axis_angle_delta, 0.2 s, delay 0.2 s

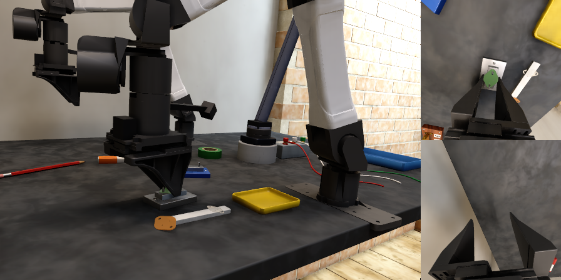R 397 -297 967, 0 -1 -100, -1 100 -1, 75. L 337 203 876, -2 -3 -100, -22 98 -3, 29. Camera 556 659 1040, -52 -84 -17, -85 52 7

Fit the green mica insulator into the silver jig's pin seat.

left position: 0.0 -0.1 -0.1; rotation: 0.83 -0.54 -0.08 0.7; gripper: 3.9
